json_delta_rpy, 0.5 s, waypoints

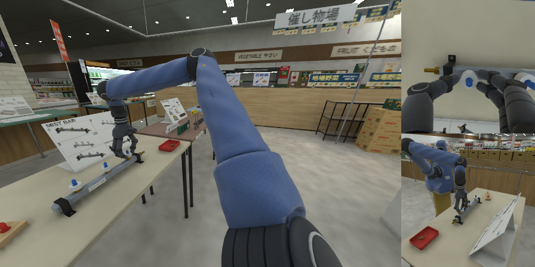R 830 -412 89, 0 1 -100, -25 97 1, 37, tips 0 -31 176, 15 29 177, -15 29 178. Camera 108 -83 465, 52 -78 -36, -83 -56 0

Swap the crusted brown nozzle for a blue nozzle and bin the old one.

{"arm": {"position": {"x": 1.2, "y": 1.2, "z": 0.5}, "rotation": {"roll": -0.3, "pitch": 0.1, "yaw": 56.4}, "thumb": {"thumb_x": 0.0, "thumb_y": 0.7, "thumb_z": -0.1}, "index": {"index_x": 0.0, "index_y": 0.1, "index_z": -0.1}, "middle": {"middle_x": 0.0, "middle_y": -0.5, "middle_z": -0.1}}}
